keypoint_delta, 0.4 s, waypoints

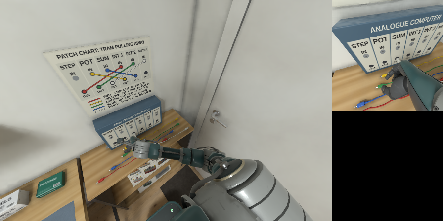R -235 638 304, -60 79 -13, -2 15 99, 9, tips 15 30 124, 16 64 125, 7 44 74, -10 41 66, -22 39 59. Base. Camera 735, 0 71 70, 100 0 0

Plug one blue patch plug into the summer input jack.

R467500475540513464512507467t500500500i499501500m500500500r500500499l500500500 B500500500
